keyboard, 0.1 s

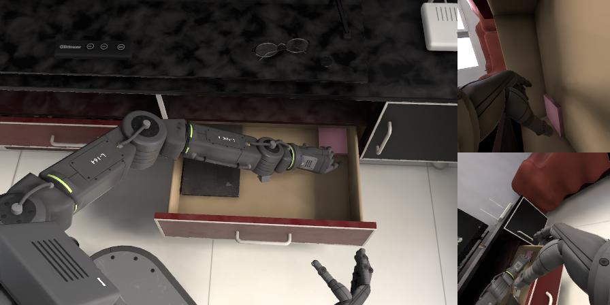R 179 930 235, -29 7 96, 93 24 26, 81, tips 13 -10 103, 18 89 104, 3 90 105, -11 90 102, -24 88 86. L 199 1120 552, 42 62 67, -85 1 53, 61, tips 12 10 103, 13 -89 104, 5 -37 62, -8 -34 56, -18 -33 50. Camera 1287, -3 89 45, 100 4 0

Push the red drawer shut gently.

L> a5 r17 s20 k1 q2
